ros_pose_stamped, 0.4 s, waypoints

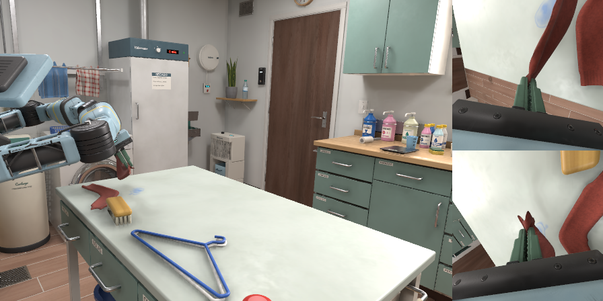R 585 -108 998, 46 -9 -88, -87 16 -47, 3. L 628 116 999, 46 -7 -88, -87 16 -47, 3. Base. Camera 89 -1242 1300, 64 74 -20, 76 -65 3
right_pose: {position: {x: 0.5853, y: -0.1082, z: 0.9981}, orientation: {x: -0.621, y: 0.746, z: -0.186, w: 0.152}}
right_gripper: {position: 0.0033}
left_pose: {position: {x: 0.6284, y: 0.1161, z: 0.9993}, orientation: {x: -0.622, y: 0.744, z: -0.181, w: 0.160}}
left_gripper: {position: 0.0031}
base: {forward: 0.0000, left: 0.0000, turn_left: 0.000}

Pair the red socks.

right_pose: {position: {x: 0.5878, y: -0.1074, z: 0.9965}, orientation: {x: -0.621, y: 0.746, z: -0.186, w: 0.151}}
right_gripper: {position: 0.0031}
left_pose: {position: {x: 0.6310, y: 0.1172, z: 0.9971}, orientation: {x: -0.622, y: 0.745, z: -0.181, w: 0.159}}
left_gripper: {position: 0.0019}
base: {forward: -0.0256, left: -0.0112, turn_left: 0.000}
